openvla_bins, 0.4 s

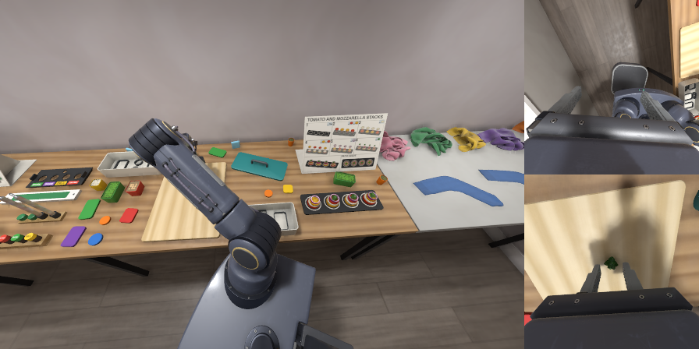R -330 6 894, 0 62 79, 100 -2 1, 40. L -433 332 89, 0 62 79, 34 -74 58, 110. Base. Head -70 52. Camera 1524, 0 -62 -79

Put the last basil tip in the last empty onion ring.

127 136 136 128 128 128 86 128 128 128 128 128 128 255 128 128 128 128 128
